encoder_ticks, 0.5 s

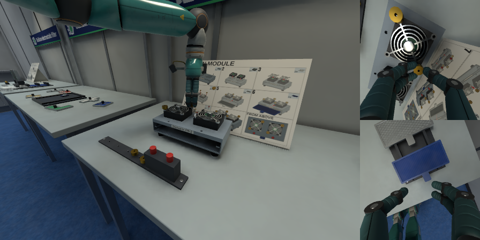R joints 64 101 -45 137 -93 80 -11, 367 -337 194, 25 -9 -96, -36 -93 -1, 47, tips 0 -33 145, 12 31 146, -12 31 146. L joints 88 53 -70 71 -91 88 59, 581 240 120, 0 1 -100, 93 38 0, 9, tips 0 14 145, 12 -14 147, -12 -12 146. Torso joints 467. Base. Head 32 25. Camera 186 48 250, 77 48 -42, 53 -85 0
2779,3194,1533,3602,995,2962,1920,47,0,-33,145,12,31,146,-12,31,146,3052,2648,1251,2860,1010,3046,2723,9,0,14,145,12,-14,147,-12,-12,146,467,0,0,2048,2410,2332

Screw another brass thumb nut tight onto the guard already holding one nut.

2780,3193,1534,3602,995,2963,1921,48,0,-33,145,12,32,146,-12,32,146,3050,2652,1250,2873,1008,3041,2009,0,0,4,141,12,-5,144,-12,-5,143,467,0,0,2048,2409,2332
